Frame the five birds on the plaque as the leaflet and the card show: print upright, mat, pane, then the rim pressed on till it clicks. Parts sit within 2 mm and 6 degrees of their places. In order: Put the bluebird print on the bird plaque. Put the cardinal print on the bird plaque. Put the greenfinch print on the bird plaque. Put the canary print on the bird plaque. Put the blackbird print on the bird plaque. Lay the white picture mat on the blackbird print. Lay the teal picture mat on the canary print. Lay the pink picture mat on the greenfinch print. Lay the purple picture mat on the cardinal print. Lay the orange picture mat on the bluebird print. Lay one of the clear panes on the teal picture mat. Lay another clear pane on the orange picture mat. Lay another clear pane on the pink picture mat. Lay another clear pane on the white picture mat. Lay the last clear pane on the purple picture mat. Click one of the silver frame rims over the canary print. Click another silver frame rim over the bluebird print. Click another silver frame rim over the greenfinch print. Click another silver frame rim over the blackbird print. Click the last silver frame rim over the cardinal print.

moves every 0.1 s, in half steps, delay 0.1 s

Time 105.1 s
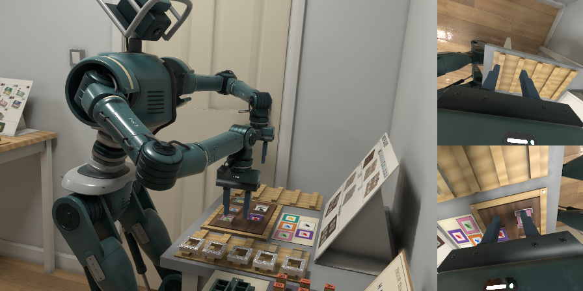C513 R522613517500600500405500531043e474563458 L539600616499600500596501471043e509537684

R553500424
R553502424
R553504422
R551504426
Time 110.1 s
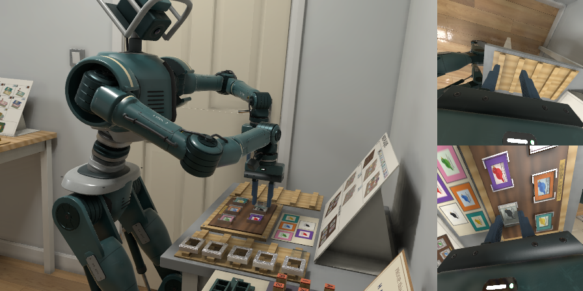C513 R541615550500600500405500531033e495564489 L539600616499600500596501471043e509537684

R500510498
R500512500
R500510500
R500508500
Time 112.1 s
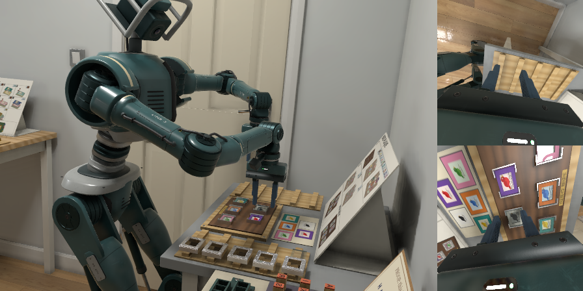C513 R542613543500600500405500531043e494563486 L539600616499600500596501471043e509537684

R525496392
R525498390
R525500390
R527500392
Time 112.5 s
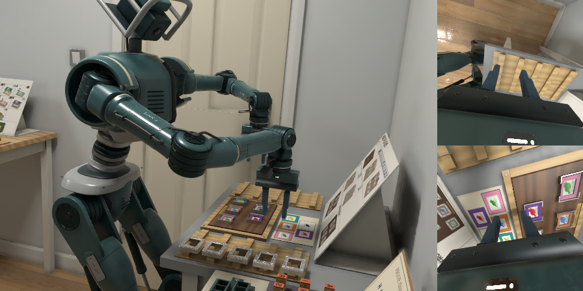C513 R548612521500600500405500531043e489560474 L539600616499600500596501471043e509537684

R527500392
R527502392
R525504392
R525504396
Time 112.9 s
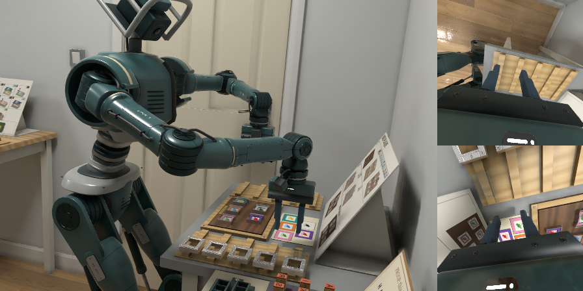C513 R553613497500600500405500531043e485557466 L539600616499600500596501471043e509537684

R519504417
R512504443
R508504471
hold
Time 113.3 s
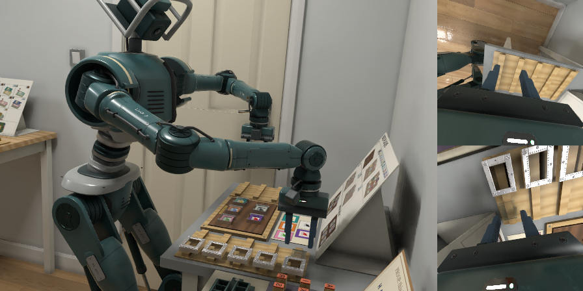C513 R557614482500600501405500531043e483555464 L539600616499600500596501471043e509537684

hold
hold
R500508500
R500516500
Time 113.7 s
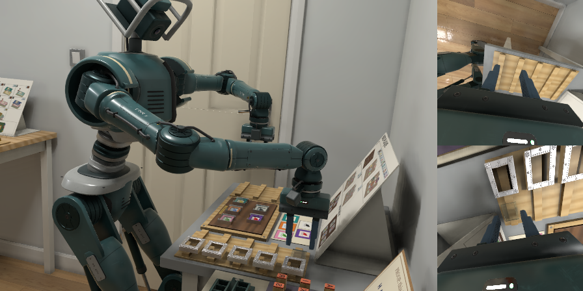C513 R557614481501600500405501531043e483555464 L539600616499600500596501471043e509537684

R498522500
R498520500
R500518500500502500500
R500514502
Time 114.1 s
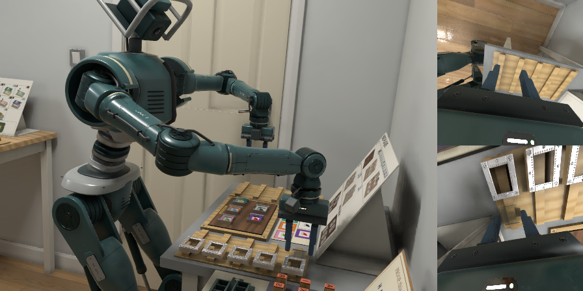C513 R557618481501600500405501531043e483557464 L539600616499600500596501471043e509537684

R500508502
R500504500
hold
hold
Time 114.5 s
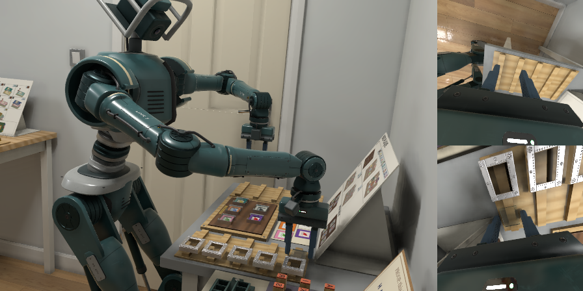C513 R557620481501600500405500531043e483558465 L539600616499600500596501471043e509537684

R500500500500500500485
hold
hold
hold
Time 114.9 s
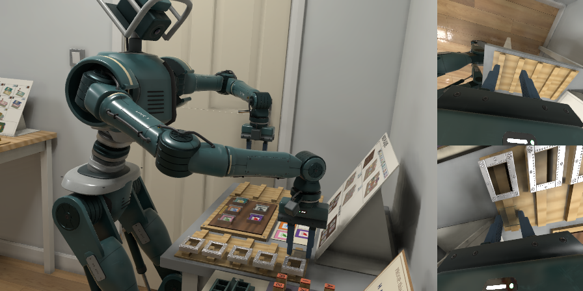C513 R557620481501600500405500531033e483558465 L539600616499600500596501471043e509537684

hold
R500500500500500500494
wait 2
R500484500
R498470502
R493468516
R484476537
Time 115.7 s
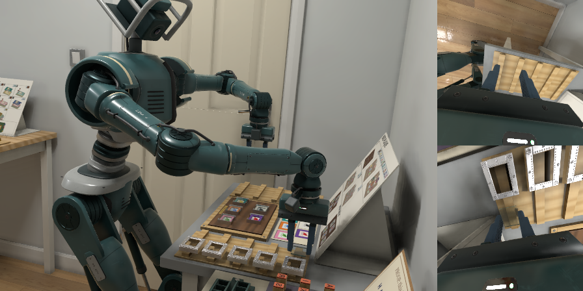C513 R557617481501600500405501531033e483556464 L539600616499600500596501471043e509537684

R472482564
R461488585
R458496593e498518506
R458500595e503522514
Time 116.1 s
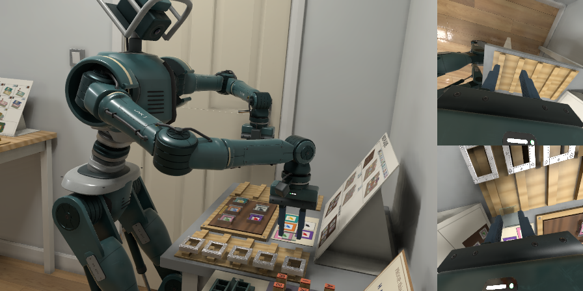C513 R552612494501600500405501531033e482557463 L539600616499600500596501471043e509537684

R458502595
R458502595500498500500
R456508597
R460510591
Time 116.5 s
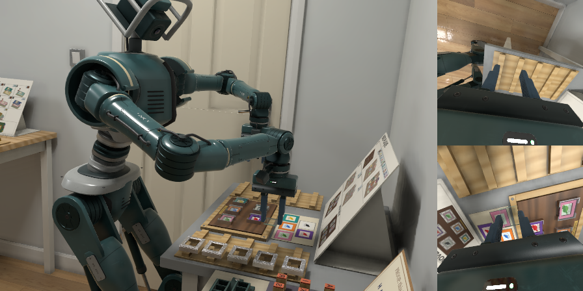C513 R543613514501600500405501531033e484561467 L539600616499600500596501471043e509537684

R467510572
R477510550
R490506527
R497502508
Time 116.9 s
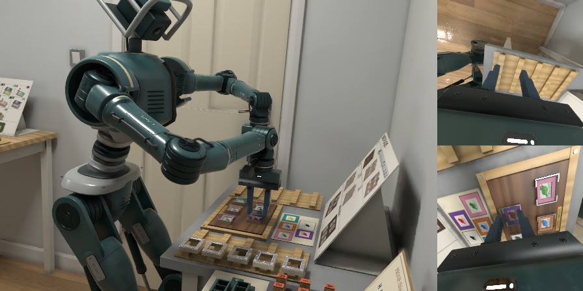C513 R536615530501600500405501531033e486564472 L539600616499600500596501471043e509537684

R500500500
hold
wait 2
R500502500
R500506500
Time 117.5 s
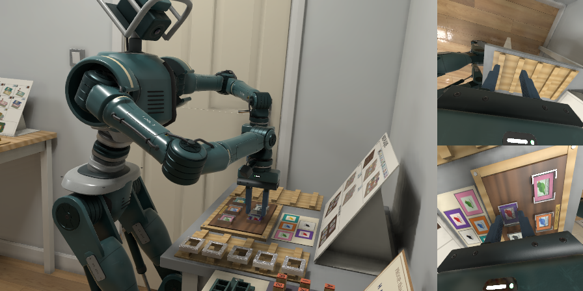C513 R535615531501600500405501531033e487564473 L539600616499600500596501471043e509537684

R500510500
R500510502
R500510502
R500508500
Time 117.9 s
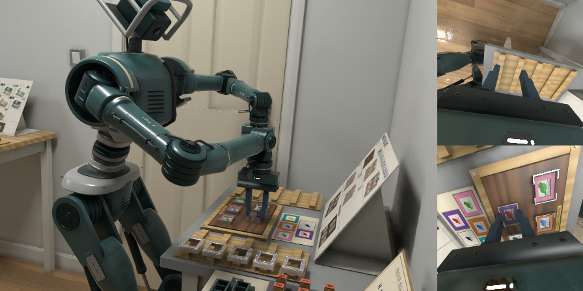C513 R535617531501600500405501531033e486565473 L539600616499600500596501471043e509537684

R500506500
hold
hold
hold
